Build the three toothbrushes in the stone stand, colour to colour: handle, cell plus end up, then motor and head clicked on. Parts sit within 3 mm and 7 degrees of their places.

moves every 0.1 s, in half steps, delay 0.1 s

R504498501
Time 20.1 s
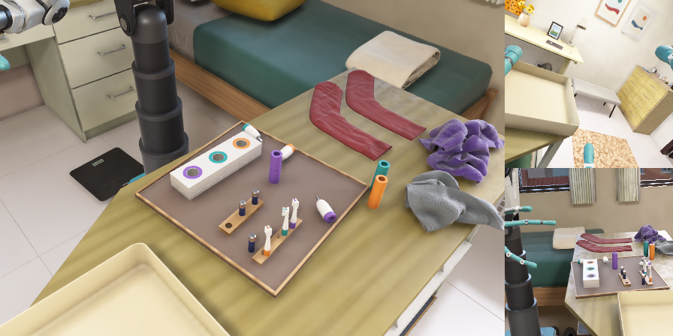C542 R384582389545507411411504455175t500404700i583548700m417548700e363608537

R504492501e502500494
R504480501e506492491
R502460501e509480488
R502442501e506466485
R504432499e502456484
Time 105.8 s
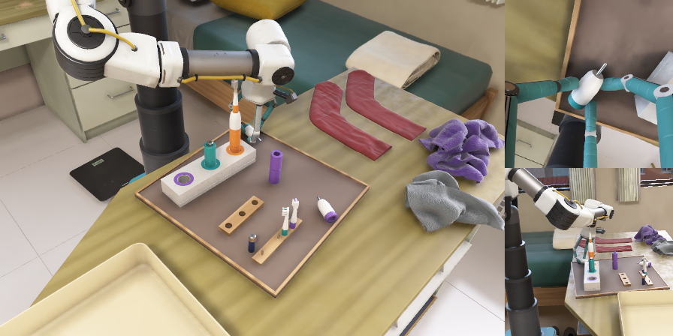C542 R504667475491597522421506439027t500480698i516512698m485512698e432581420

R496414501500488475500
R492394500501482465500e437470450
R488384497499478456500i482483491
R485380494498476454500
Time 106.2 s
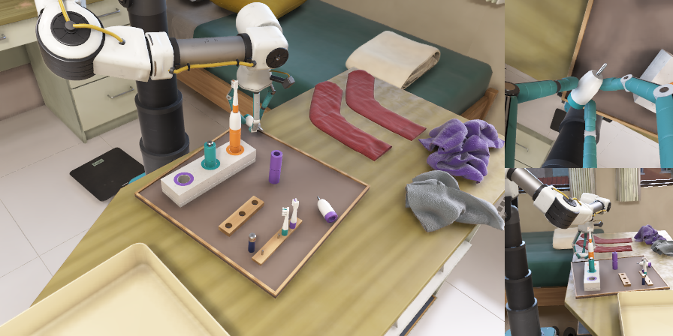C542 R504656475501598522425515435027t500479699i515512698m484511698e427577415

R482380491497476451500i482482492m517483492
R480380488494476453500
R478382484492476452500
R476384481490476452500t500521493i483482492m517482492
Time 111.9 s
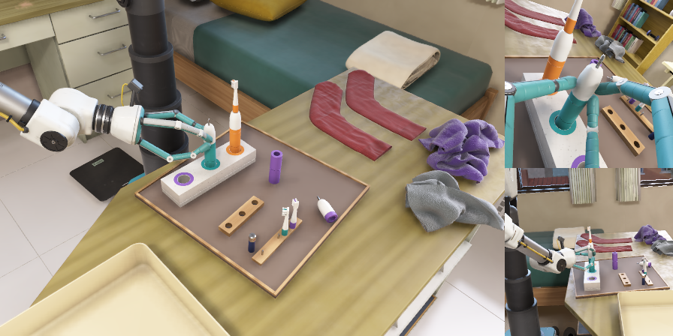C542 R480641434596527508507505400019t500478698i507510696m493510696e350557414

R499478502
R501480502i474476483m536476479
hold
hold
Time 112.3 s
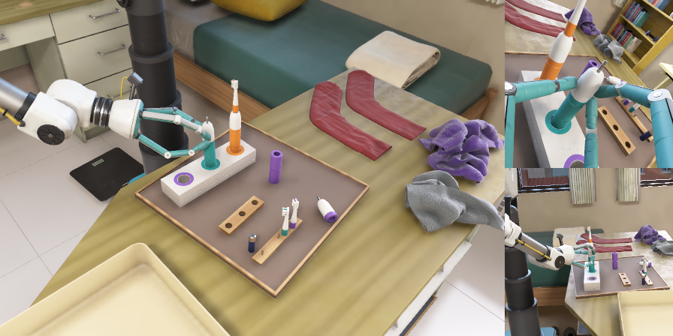C542 R479639434595529507507499400019t500478698i504511696m490510697e348555414

Ri475474483m537477478
hold
R501500502t500528490i480482488m529482485
R501508502t500510497i493493496m510494496
R501518502t500499500i501500500m499500500
Rt500499500i501500500m499501500
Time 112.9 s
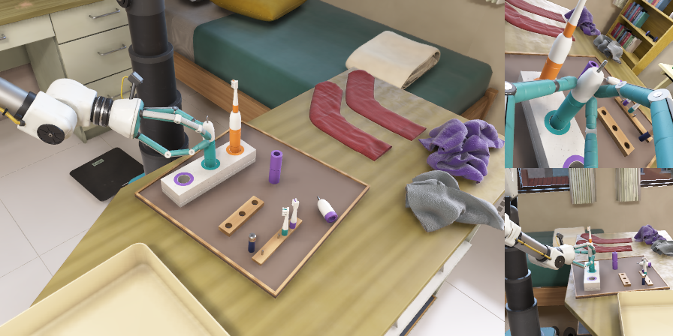C542 R479639434596529507507499400020t500478698i504511696m489510697e348555414

R499506504t500499500i502500500m498501500
R499498504498500499500t500499500i502501500m498501500
Rt500495500i508503501m492503501
Rt500490501i517505502m488504502
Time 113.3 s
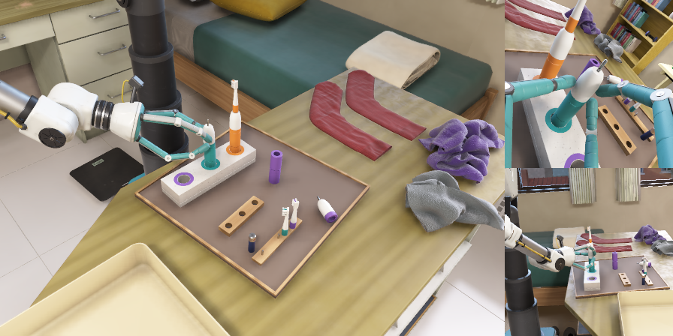C542 R480641434596528506507499400025t500475698i507513696m488512697e349557414

R499494504i516503502m489504502
R487482503t500497501i511501502m492502502
R473464501t500501500i505500501
R456440494495500509500t500503500
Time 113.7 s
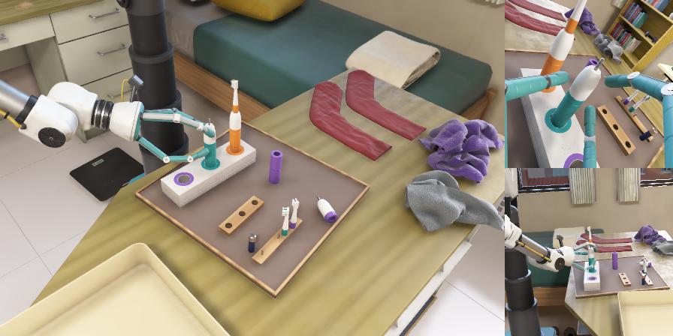C542 R479640434596528506507498400049t500465699i524516699m475516699e348556415

R452420487491500518500i502500500m499500500
R470410471486500527500
R496414460485500531500
R518436455486498527500
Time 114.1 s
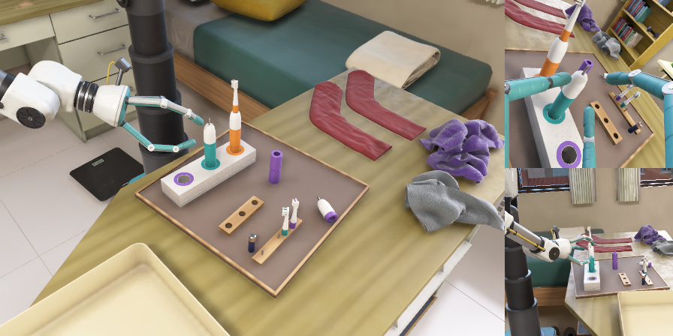C542 R473630431593536505507495400050t500468699i527516699m473516700e342543414

R531460463490498522500
R536476468491498518500
R537484471491500516500
R536486473491500516500
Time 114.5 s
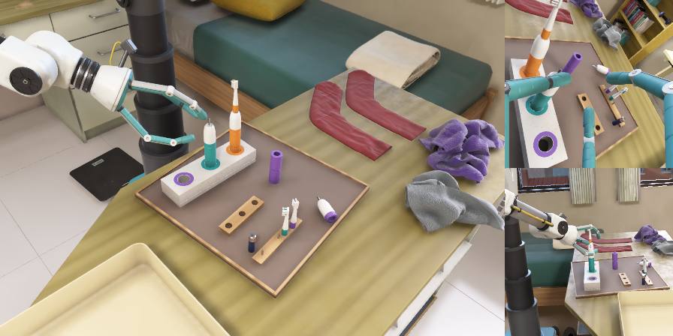C542 R476623424588548503509490401050t500468699i527516699m473516700e342535411

R540490474491500516500
R560494460489498524500
R587498447485496533500
R609502434482494543500e628504433
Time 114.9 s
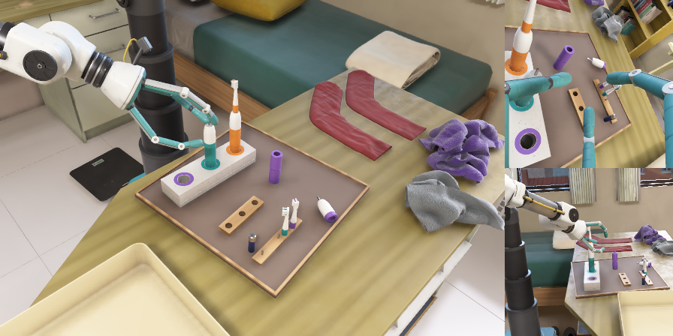C542 R481622418583556501510487401050t500468699i527516699m473516700e347533407

R622508432481492547500
R625514430481492549500
R624520432481492549500
R624528432483492549500
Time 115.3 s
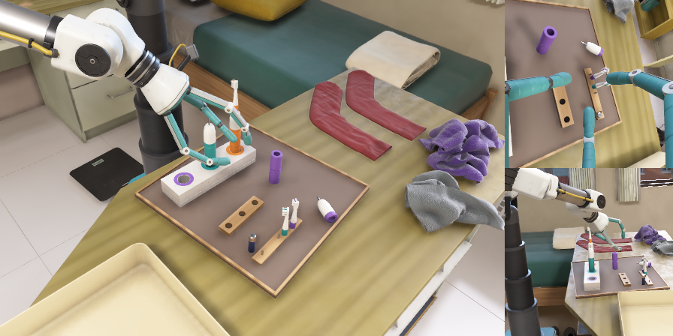C542 R498625407568573498518481403050t500468699i527516699m473516700e369535396

R623536436484492550500
R613546443486492546500e691504490
R596554453487492542500e673508503
R566552470490492530500
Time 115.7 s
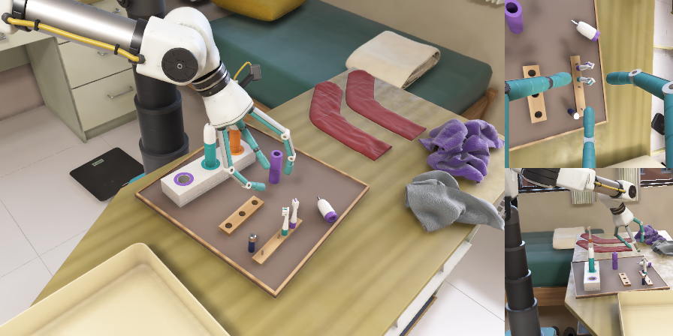C542 R515632396547588494527479406050t500468699i527516699m473516700e398536391

R537544485492496521500
R516530496
hold
hold
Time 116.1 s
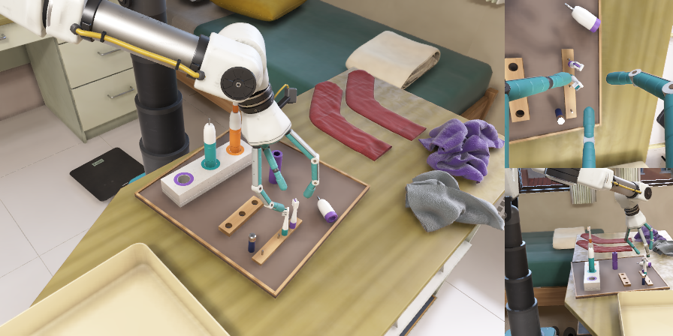C542 R523640392534594492533480408050t500468699i527516699m473516700e415538392

R499500502500500500500
hold
hold
hold
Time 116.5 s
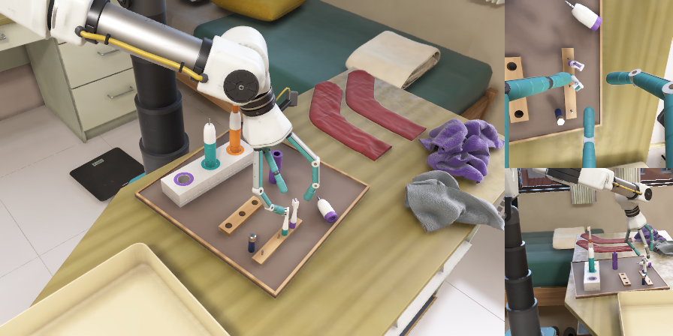C542 R523641391534594492534480408050t500468699i527516699m473516700e416538393

R499540504t500501500i499499500m502499500
R499580504t500507500i494496500m507496500
R498606506t500511500i490494500m510494500
R499598504t500511500i490494500m510494500
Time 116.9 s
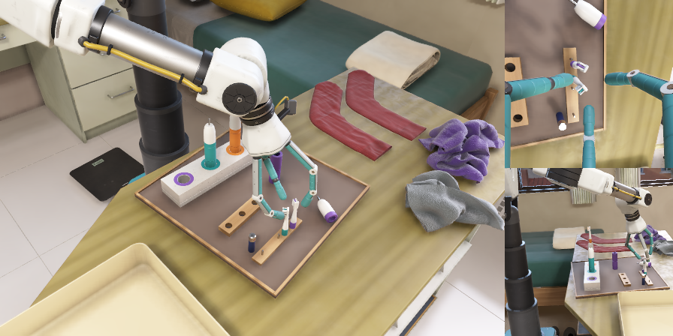C542 R523648392534594492534480408041t500473699i524514699m477513700e417541393

R499574502t500511500i490494500m511494500
R499550504t500511500i490494500m509495500
R499528504t500503499i496497498m505497498
Rt500500501i499500500m501499500
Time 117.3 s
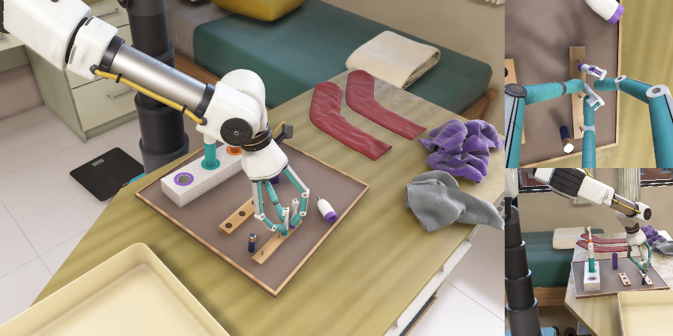C542 R522660392534594492534480408011t500488699i510506699m490506700e420548396

Rt500499500i500500501m500499500
Rt500506499i493497499m506496499
Rt500511496i487493495m512493495
Rt500499500i499500500m501500500
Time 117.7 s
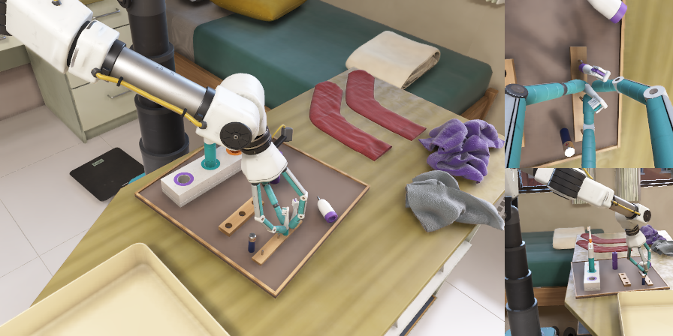C542 R523661392534594492534480408008t500488699i509505699m492505699e420549397

R499494502t500503499i495497498m506497498
R499474502t500508497i490493496m511493495
R499446504501504502500t500512496i486491494m515491494
R495408509503516505500
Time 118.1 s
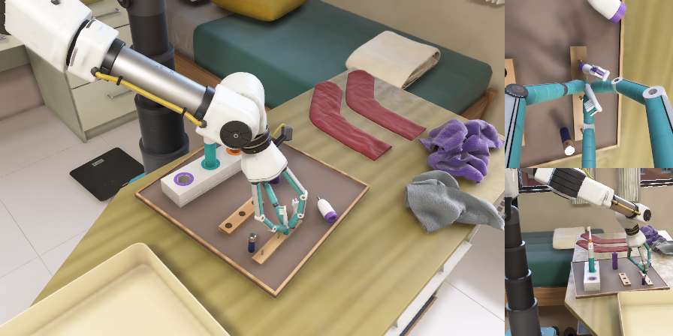C542 R522660392534594492534480408007t500489698i508504699m492504699e420549396

R491380516506528508500
R480364530508540508500t500507498i492495497m509494496
R467358545508544508500
R448366561508548510500e472422480
